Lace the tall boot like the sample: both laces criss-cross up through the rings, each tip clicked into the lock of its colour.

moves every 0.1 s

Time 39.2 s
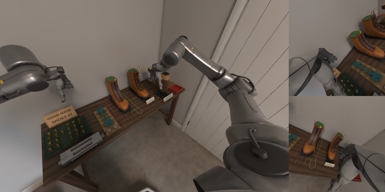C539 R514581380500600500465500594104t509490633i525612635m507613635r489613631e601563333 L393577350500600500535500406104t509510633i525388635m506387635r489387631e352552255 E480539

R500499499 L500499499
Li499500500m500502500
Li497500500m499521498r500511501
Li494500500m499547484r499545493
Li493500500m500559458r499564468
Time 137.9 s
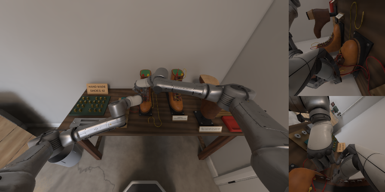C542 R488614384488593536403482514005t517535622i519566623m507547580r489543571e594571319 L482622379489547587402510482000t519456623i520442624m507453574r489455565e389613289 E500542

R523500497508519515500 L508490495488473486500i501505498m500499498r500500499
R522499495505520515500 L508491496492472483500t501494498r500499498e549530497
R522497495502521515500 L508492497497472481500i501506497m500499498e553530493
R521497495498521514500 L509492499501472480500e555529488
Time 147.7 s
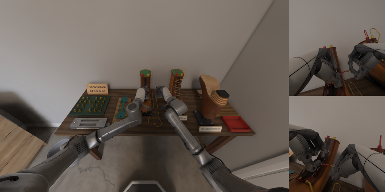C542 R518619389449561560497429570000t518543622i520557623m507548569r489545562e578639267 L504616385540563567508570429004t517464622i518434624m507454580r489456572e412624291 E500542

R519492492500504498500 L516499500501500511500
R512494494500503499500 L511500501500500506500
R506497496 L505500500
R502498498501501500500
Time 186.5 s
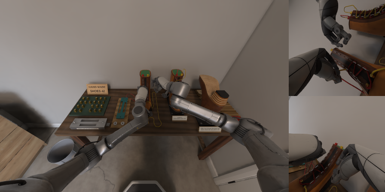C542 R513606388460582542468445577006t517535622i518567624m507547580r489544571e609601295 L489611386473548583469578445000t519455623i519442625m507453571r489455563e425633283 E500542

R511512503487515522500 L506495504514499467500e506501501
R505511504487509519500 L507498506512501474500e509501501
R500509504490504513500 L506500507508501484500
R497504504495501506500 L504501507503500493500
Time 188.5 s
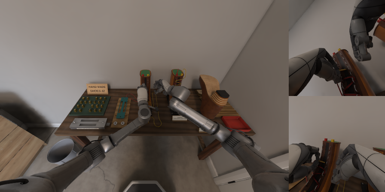C542 R515611391443574535495454588006t517535622i518567624m507547580r489544571e602614289 L493611392491540591508591460000t519455623i519442625m507453571r489455563e432632285 E500542

R497501503507500501500 L503502504500497495500
R497501502507499500500 L502502503500503495500
R497501502506499500500 L502501503500509495500
R496501503506500501500 L501502504501514494500
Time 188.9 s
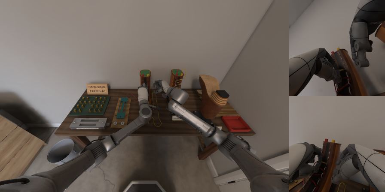C542 R513612393442570542494445583006t517535622i518567624m507547580r489544571e599618287 L495612394498541591515590460000t519455623i519442625m507453571r489455563e432632285 E500542

R496501503507500501500 L501502505502518493500
R497501503507500500500 L501502505502521491500
R497501502506499500500 L502501504502522491500
R497501502506499501500 L503501503502519492500e470482514
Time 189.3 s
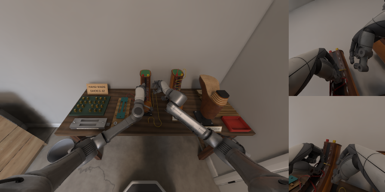C542 R512613395441565548494437578006t517535622i518567624m507547580r489544571e595622284 L498613397528537589514590459000t519455623i519442625m507453571r489455563e419628288 E500542

R498501502506500501500 L504501502502515493500
R499500501 L502500501501509496500
hold
hold
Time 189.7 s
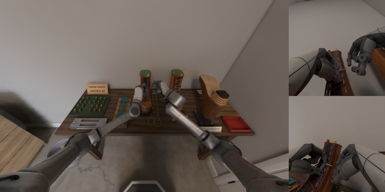C542 R512613396441562552495433574006t517535622i518567624m507547580r489544571e592625283 L499613397542533584514590458000t519455623i519442625m507453571r489455563e413624291 E500542

R500499499
hold
R499499499501500500500
R497500499506501502500
R495500500511502504500
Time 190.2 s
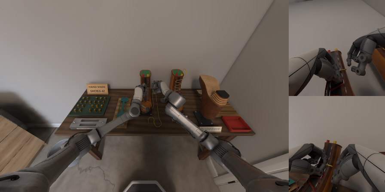C542 R511613396440559554496431572006t517535622i518567624m507547580r489544571e589627281 L499613397542533584514590458000t519455623i519442625m507453571r489455563e413624291 E500542

R492501501517504506500
R490502501520504507500
R490504501516504506500
R491503501509503504500
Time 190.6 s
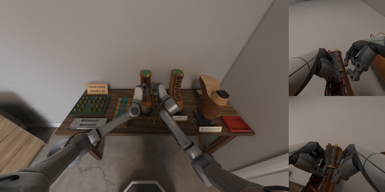C542 R508613397439539569505416553006t517535622i518567624m507547580r489544571e566639272 L499613397542533584514590458000t519455623i519442625m507453571r489455563e413624291 E500542

R492502501504501502500
R495500501t500501500i500498500
R498499500t501504500i501495500
hold
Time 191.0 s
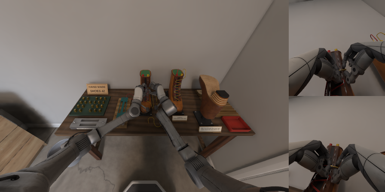C542 R506614398439536571507414550004t517536622i519565623m507547580r489544571e560640271 L499613397542533584514590458000t519455623i519442625m507453571r489455563e413624292 E500542

Rt501504500i501496500
Rt501504500i500495500
Rt501504500
Rt501504500i500501500
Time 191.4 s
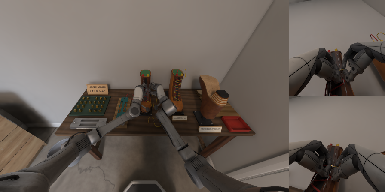C542 R506614398439536571508414550000t518540622i519560624m507547580r489544571e560640271 L499613397542533584514590458000t519455623i519442625m507453571r489455563e413624292 E500542

Rt501504500i500502500
Rt500501499i500497499
Rt500504498i501492497m500500498r500500498
Rt501508496i502488495m500500496r500500497
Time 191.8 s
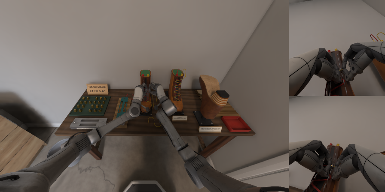C542 R506614398439536571507414550000t518543622i519560623m507547580r489544571e560640271 L499613397542533584514590458000t519455623i519442625m507453571r489455563e413624292 E500542

Rt501510496r500500497
Rt501510496m500500497r500500497
Rt500510496m500500497r500500497
Rt501510496m500500497r500500497
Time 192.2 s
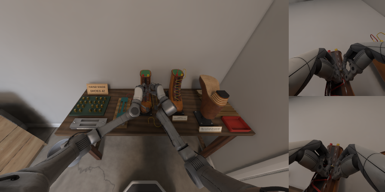C542 R506614398439536571507414550000t519543622i520557623m507547576r489544567e560640271 L499613397542533584514590458000t519455623i519442625m507453571r489455563e413624291 E500542

Rt500507498i500495498m500500497r500500497
Rt500504499i500497499m500500497r500501497
Rm500500497r500501497
Rm500500497
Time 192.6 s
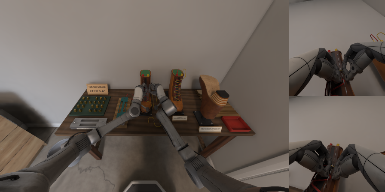C542 R506614398439536571507414550000t519544622i520557623m507547572r489544564e560640271 L499613397542533584514590458000t519455623i519442625m507453571r489455563e413624291 E500542

Rt501505498i501496499m500501498r500501498
R501499499
Ri501495498m500501498r500501499
Rt501506498r500501499
